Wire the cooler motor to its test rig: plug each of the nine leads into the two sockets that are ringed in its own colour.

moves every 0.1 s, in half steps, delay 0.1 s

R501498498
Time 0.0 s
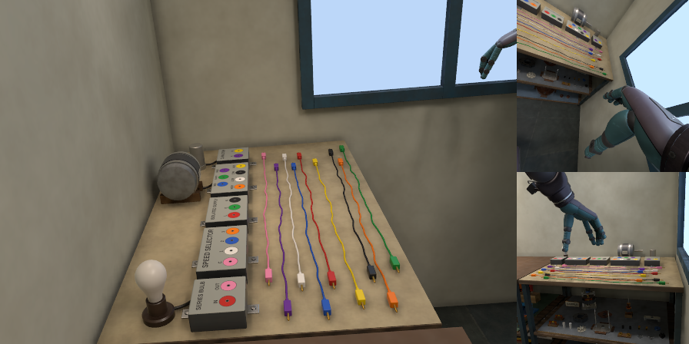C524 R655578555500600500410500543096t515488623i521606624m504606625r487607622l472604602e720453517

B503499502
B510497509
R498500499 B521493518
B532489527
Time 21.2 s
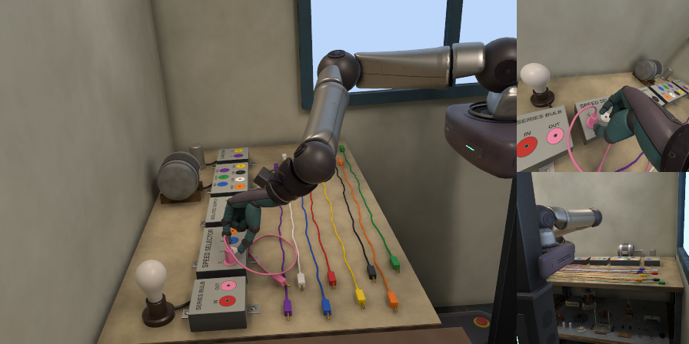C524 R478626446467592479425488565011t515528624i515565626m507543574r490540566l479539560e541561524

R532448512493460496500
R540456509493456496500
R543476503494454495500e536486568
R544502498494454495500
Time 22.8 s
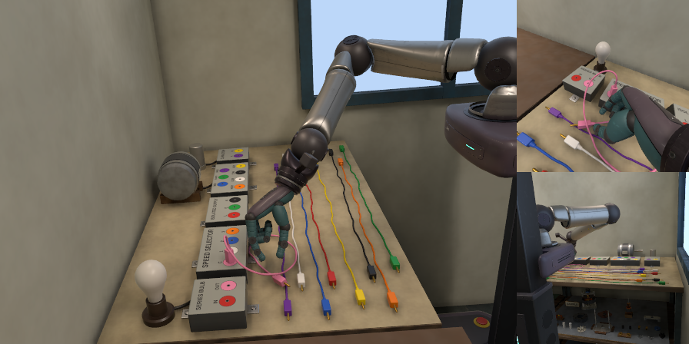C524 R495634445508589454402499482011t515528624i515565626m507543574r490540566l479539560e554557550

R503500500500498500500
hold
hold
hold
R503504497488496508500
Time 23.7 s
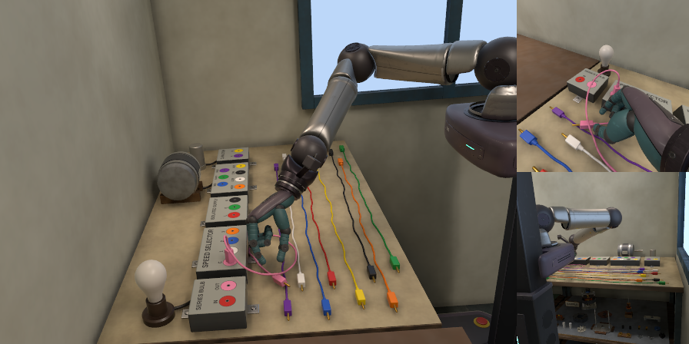C524 R495636444506584446403492478011t515528624i515565626m507543574r490540566l479539560e558565554

R505532497463490521500
R507528492475494507500
R509520487488496492500
R511512481499498480500
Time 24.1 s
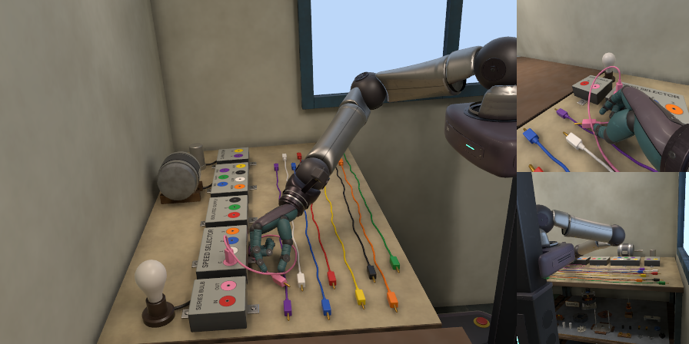C524 R495640443501572430406477476011t515528624i515565626m507543574r490540566l479539560e566584558

R513508476504500474500
R511504481505500476500
R509502484507500480500
Rt500499501
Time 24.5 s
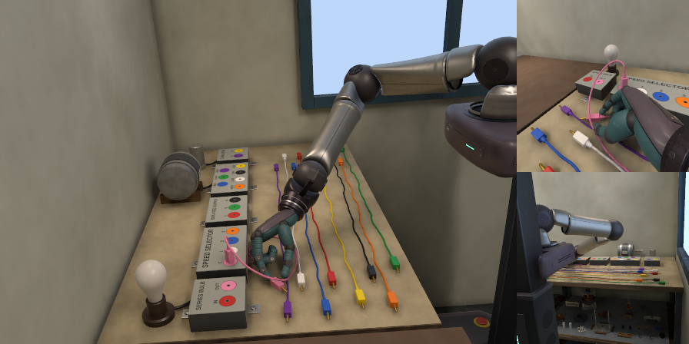C524 R497642440510571430404489475009t515530624i515565626m507543574r490540566l479539560e560576554

R505500494i499500500
hold
hold
hold
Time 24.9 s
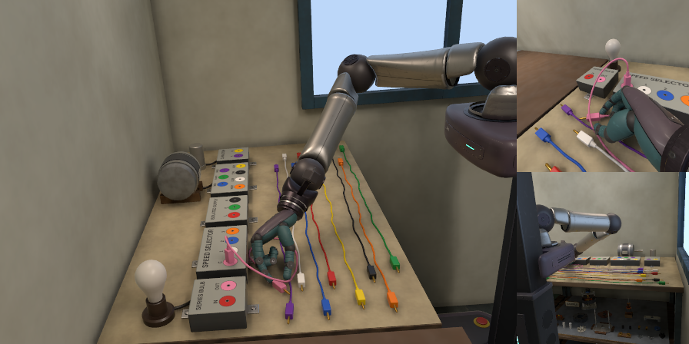C524 R498642439514572432403494475009t515530624i515565626m507543574r490540566l479539560e556570552

R497500492500508503500t501498500e519556509
R491498486498514506500i500499499e533598510
R491498486t501498500e532594506
R495498488499506504500e516552500
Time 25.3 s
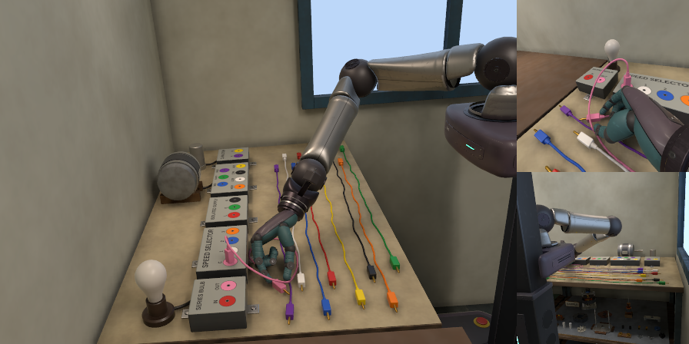C524 R497642438511572432403493477011t515528624i515565626m507543574r490540566l479539560e558575553

R501500490500498503500i500501500
R508504488500492500500t500501500
R509504489500490497500
hold
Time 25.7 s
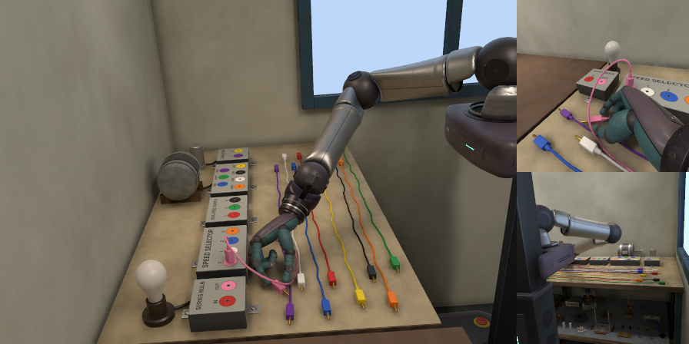C524 R497643436509572431403492478011t515527624i515565625m507543574r490540566l479539560e559581552

hold
R504500498500498500500t499500500
hold
hold
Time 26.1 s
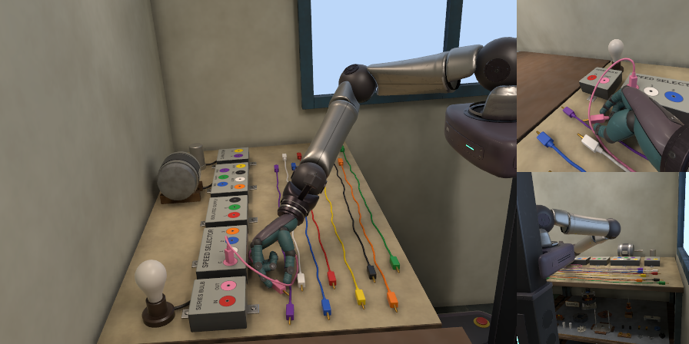C524 R497643435512572431403493475010t515529624i515565625m507543574r490540566l479539560e557576551

R501500498t499499500
hold
Rt499504500i500497500
Rt500504500
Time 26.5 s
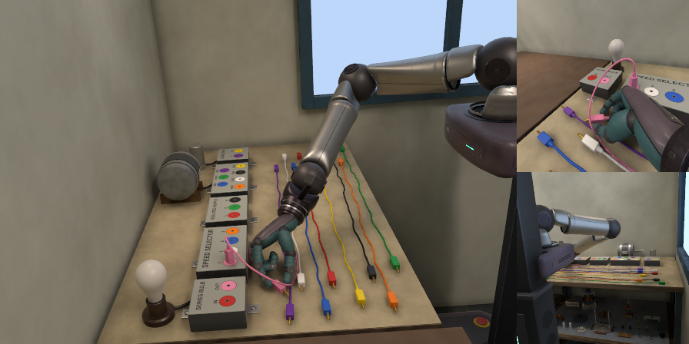C524 R498643435513572431403493475010t515529624i515565625m507543574r490540566l479539560e557576551

Ri500497500
Rt499505500i500496500
Rt499504500
Rt499504500i500498500
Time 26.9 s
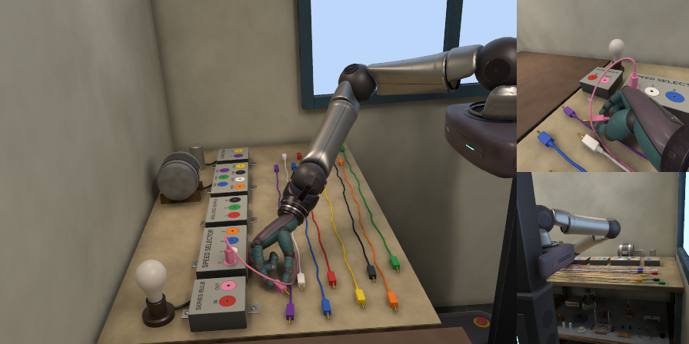C524 R498643435513572431403493475005t516533625i515562625m507543574r490540566l479539560e557576551

Rt500506498i501494498
Rt501518494i503483494m500500498r500501498l500500498
Rt502527489i505474489m500500497r500500497
Rt501518493i503483494m500500497l501500497
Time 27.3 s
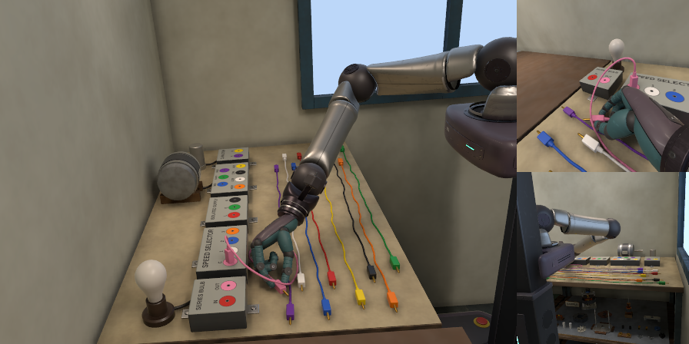C524 R498643435513572432403493475001t516535624i516560625m507543573r490540565l479539559e557576551

R503496500t500513495i502488496m500500497r500500497
R503492500502500501500m500500497r500500497l501501498
R503484500505498504500m500500497l500500498
R501472498512498508500m500500497r500500497l500500498
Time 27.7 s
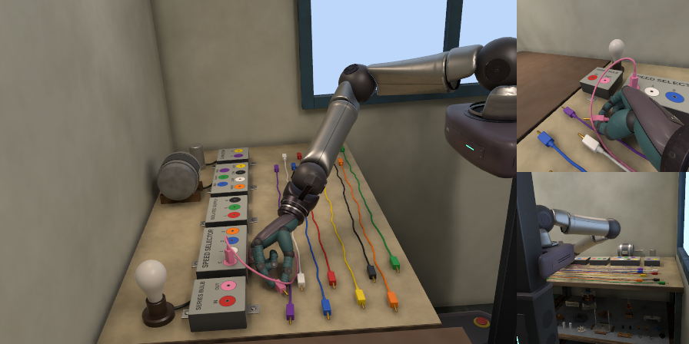C524 R498643435512572432403493475001t516535624i516560625m507544569r490540562l479540556e557576551

R501460496522496514500
R499452492531494519500m500500497r500501497l500501498
R498446487538492523500e473436476
R493444486541492525500m500500497r500501498l500501498
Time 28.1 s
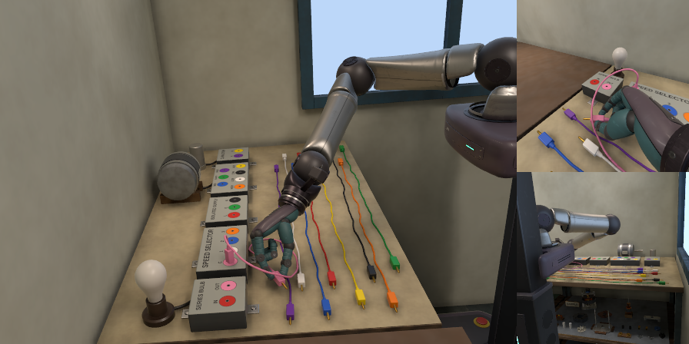C524 R497637435508581441405488471001t516535624i516560625m507544566r490540559l479540553e555571550

R492446485543490527500
R490446484543490527500
R489448482545490528500m500501499r500501499l500501499e468416443
R485450481545492528500
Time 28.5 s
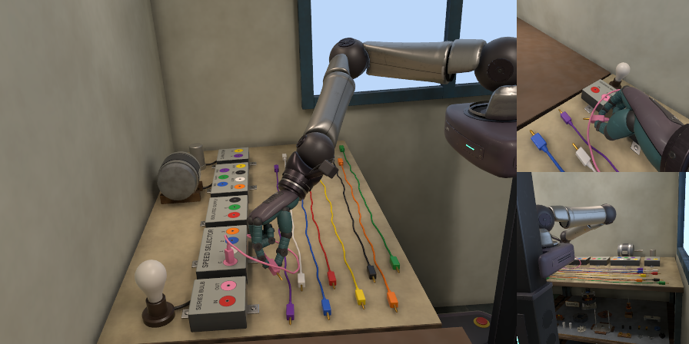C524 R495629433497593462409482463001t516535624i516560625m507544564r490541557l478541552e550558544

R481452479543492527500
R480454477543492527500r499501499
R476458476543492527500e478432422
R474462475543492527500
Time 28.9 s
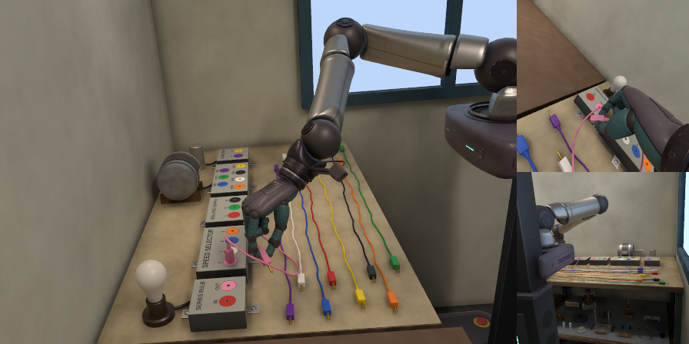C524 R492623431485597483413479455002t516535624i516560625m507545563r490542557l478542551e546545534

R468466475543492527500
R467472474542490528500
R464478474543490530500
R460488476545492528500e487482414
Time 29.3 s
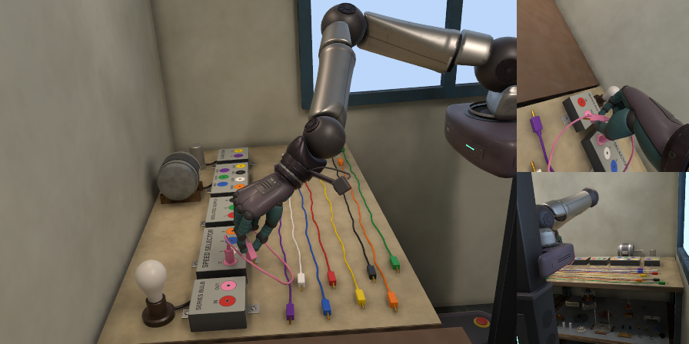C524 R486617427469595507420478444002t516535624i516560625m507545563r490542556l478542551e543536520

R462500477545492528500
R465514480543492527500
R473524485542492528500t500515495i502486495
R482532490540492527500t500514496i502488496
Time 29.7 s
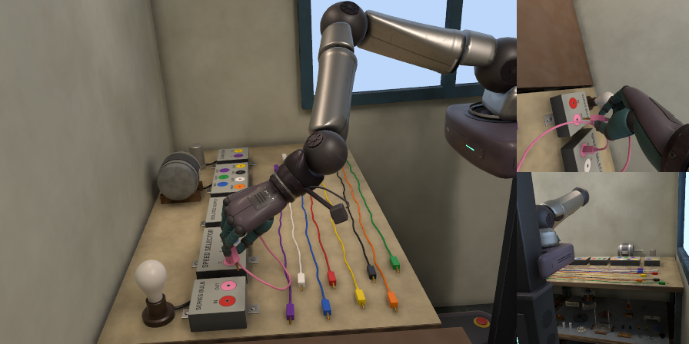C524 R479617424454584528426481435002t516535624i516560625m507545563r490542556l478542551e541533506

R492530493536492523500
R497524497530494518500
R500516500521496513500
R502510501512498508500e496514483
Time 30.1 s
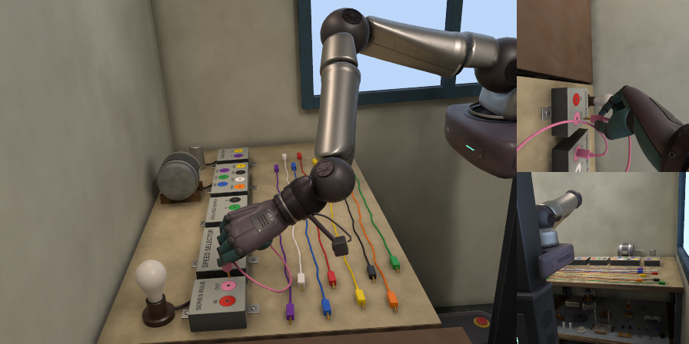C524 R476621423442571541431485429002t516535624i516560625m507545563r490542556l478542551e540536495

hold
hold
hold
hold
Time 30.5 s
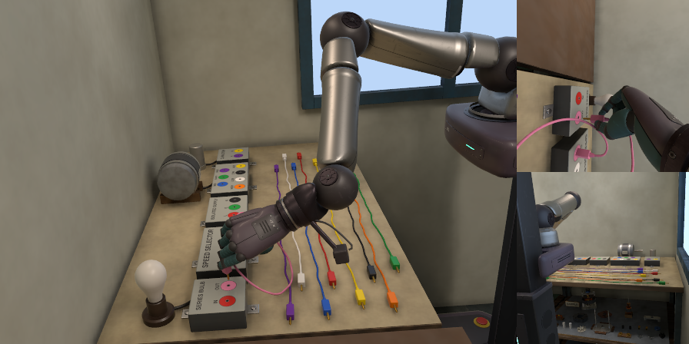C524 R476622423440568543432486428002t516535624i516560625m507545563r490542556l478542551e540537493

R505506504496500507500
R505514504494500510500
R507520504494500510500
R504518501
R504514501
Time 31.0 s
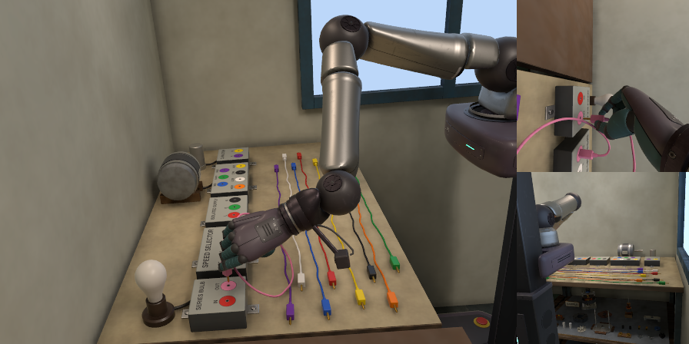C524 R476624423438567541433481429002t516535624i516560625m507545563r490542556l478542551e539539493

R502510501
hold
hold
hold
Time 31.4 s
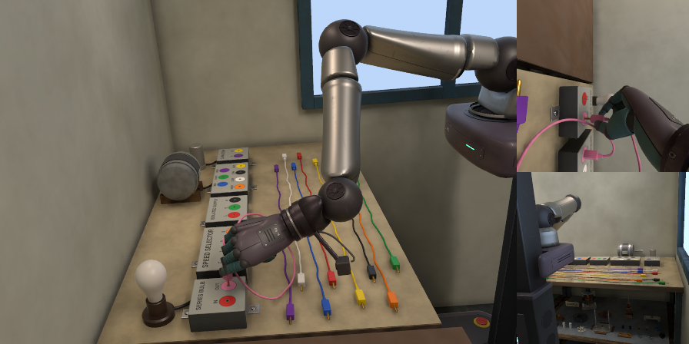C524 R477626423437566541433480429002t516535624i516560625m507545563r490542556l478542551e539541493

hold
hold
R502506501t501515495i503486496
R503512503t501516494i503485495
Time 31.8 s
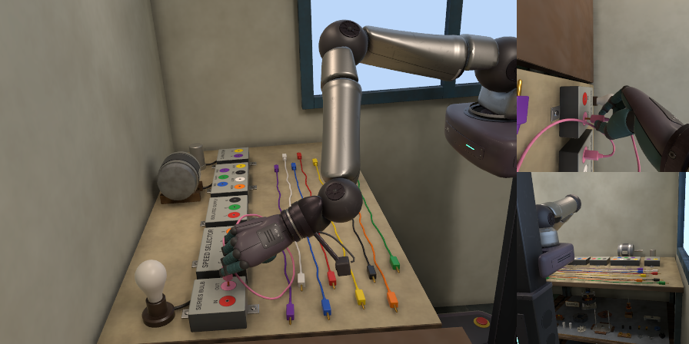C524 R477626423437566541433480429002t516535624i516560625m507545563r490542556l478542551e539541493

R505518504
R505520507t502516494i502484494
R505520510t503517494i502482493
R505518510t503521492i502479491
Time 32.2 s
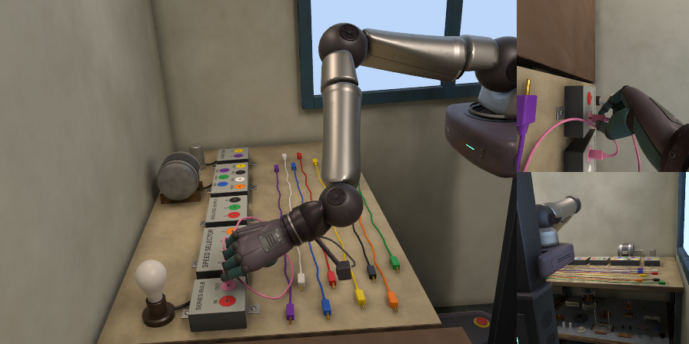C524 R477629423437566541433480429001t514537624i517560625m507545563r490542556l478542551e539543492

R505518510t504524490i503475489
R504518511t505526488i505472487
R503520508t506528487i506469485
R503518505t507530485i505465482e497518503
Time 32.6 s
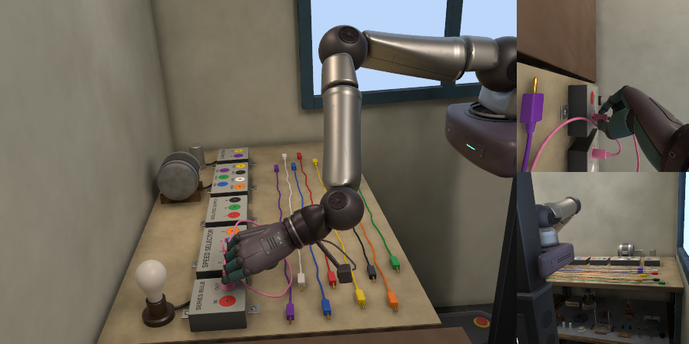C524 R477631424436566540433479428000t511540623i518561626m507545563r490542556l478542551e539544492

R506514505
R506510508
R502500504
R497490500
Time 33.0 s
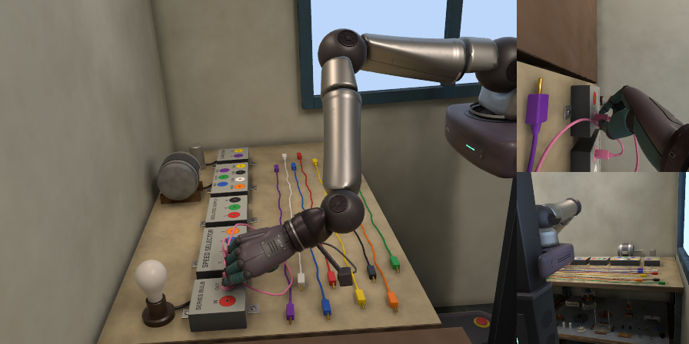C524 R477632424436566540433479428000t509541622i516562626m507545563r490542556l478542551e538545493

R497488500
hold
R499490502t508528487i506468484r500501499
Rt508529485i506466483
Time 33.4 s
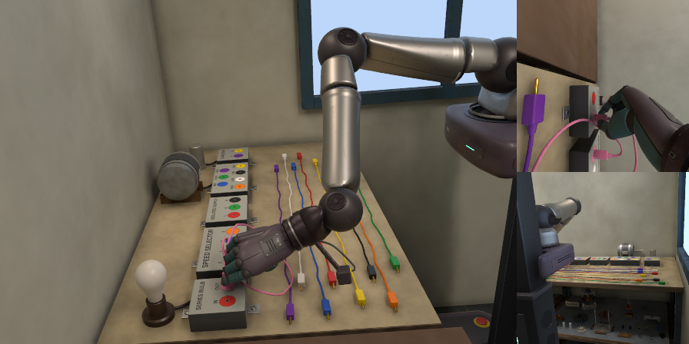C524 R477631424437566541433480429000t511539623i516561626m507545563r490542556l478542551e538544492

Rt508531484i506465482
hold
Rt507529486i505469484r500500501
Rt505514494i502482492m500498503r500500503l501499503
Rt503497500i499499499m499499507r500498507l501497505
Rt503491501i498505500l500498504
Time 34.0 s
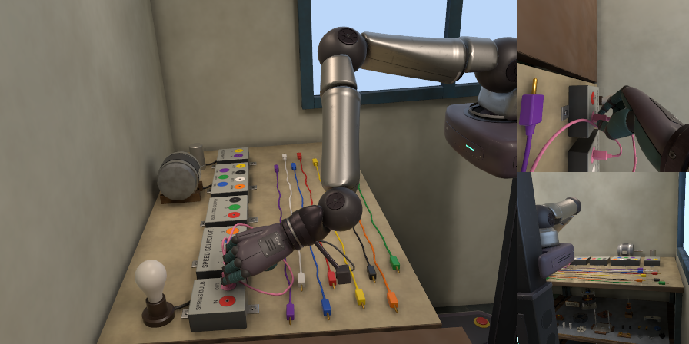C524 R477631423437566541433480429000t512538623i517560626m507544563r490543557l478542552e538544492

Rt503491501i498506500m500500505
Rt502492501i499505500m500500502r500500502l500500502
Rt502494500i500502500m500500502r500500502
Rt501496500m500500502r500500502
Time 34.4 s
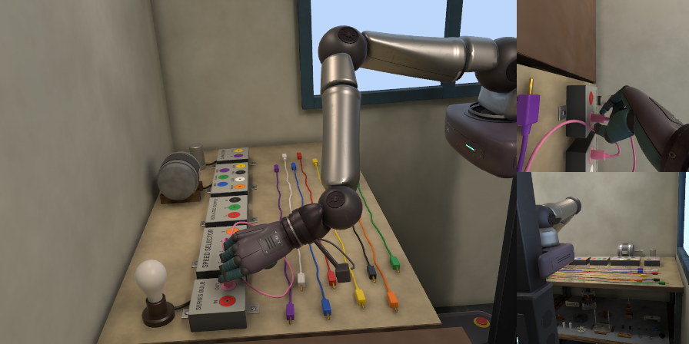C524 R477630424437566541433480429010t515529624i515565625m507543571r490541563l478539556e539544492

R504498501i500499500m500500502r500500502l501500502
R506494500t500499500m500500502
R507486498t500501500m500500502r500499501
R511478496r500499501l500500501
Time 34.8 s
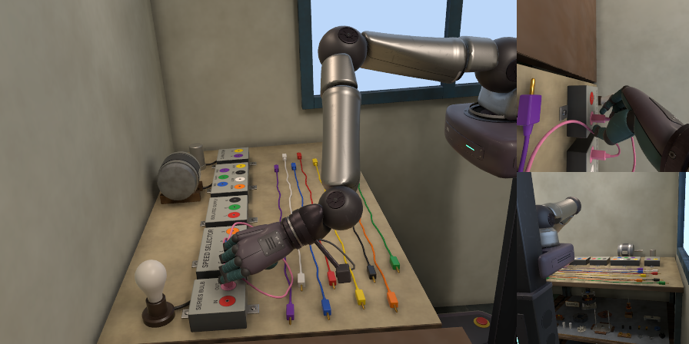C524 R477630423437566541433480429013t515526624i515565625m506543573r490541565l479539559e539544492

R515468495494502498500t500502500
R519460493485506493500t500502500
R519452493476510487500e505474528
R521450494470514482500e504478535
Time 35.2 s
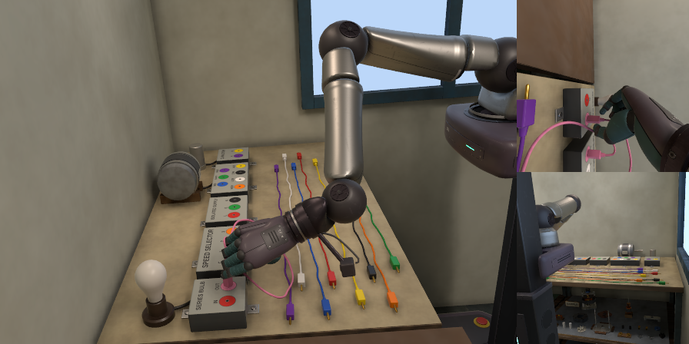C524 R479626422438568540432479430011t516528624i515565625m507543574r490540566l478539559e539541493

R521450494466516478500e504482541
R524452497462516477500
R528456498460516476500
R534460503460518476500
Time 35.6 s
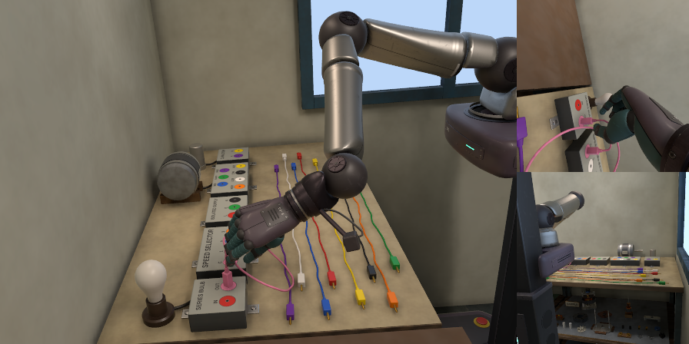C524 R483619421450581531424476440011t516528624i515565625m507543574r490540566l478539559e540537499

R539472507462518477500
R542486510462518477500
R542502513460518476500e502522555
R539516516460518476500e501534559
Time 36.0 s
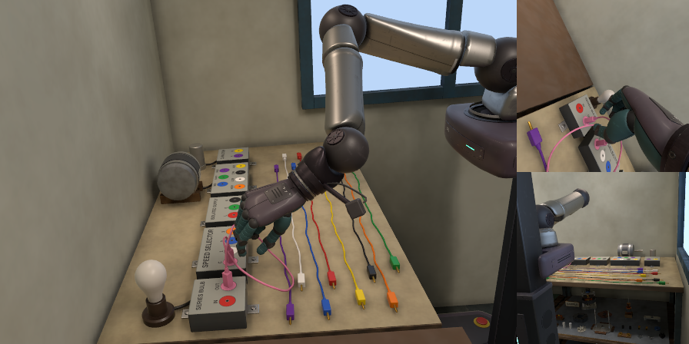C524 R489615421464592516415474453010t516528624i515565625m507543574r490540566l478539559e541535508

R537526516461518474500e501544559
R534532516462518477500
R531536516460518476500
R527538515460518476500
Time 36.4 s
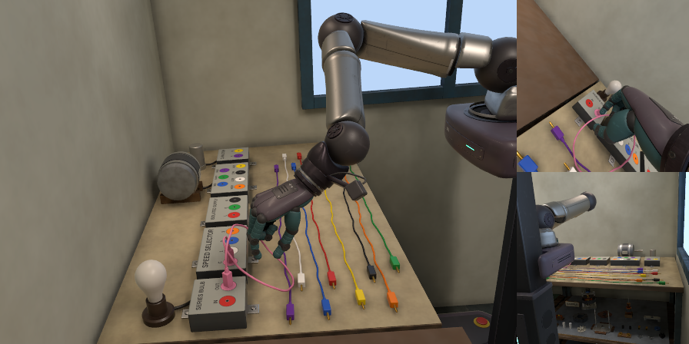C524 R494618422476597501409478466011t516528624i515565625m507543574r490540566l478539559e541541517

R525540514460516476500
R522542511462516477500e511574555
R519544511462518477500
R516544512462518477500
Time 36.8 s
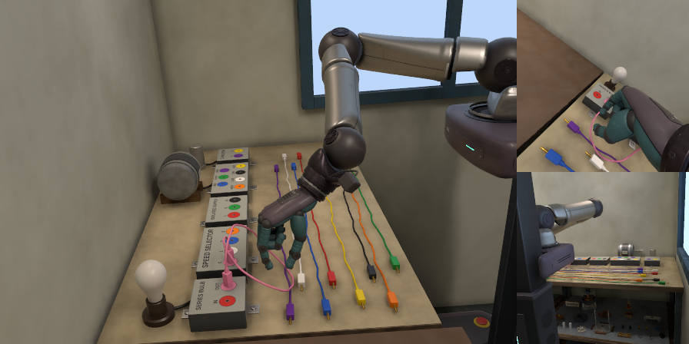C524 R500625424490597478403486481011t516528624i515565625m507543574r490540566l478539559e542551526

R512538510463516479500
R509528508469514481500
R506518505476510485500
R505510504485506490500
